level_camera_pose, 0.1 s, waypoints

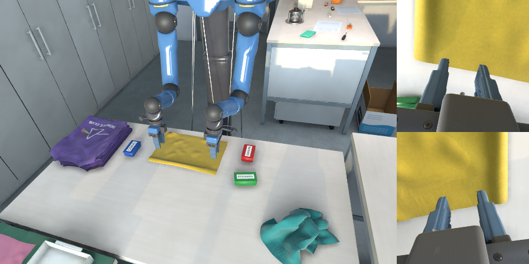R -265 853 982, -2 100 -7, -32 -7 -95, 37. L 8 853 890, -3 100 -6, 32 6 95, 37. Base. Camera 1713, -5 63 78, 100 8 0
R434713495498600493468493405037 L502713473497600494532506595037 B500500500

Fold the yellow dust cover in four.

R431709498497600493468492405040 L505709474496599490532510594040
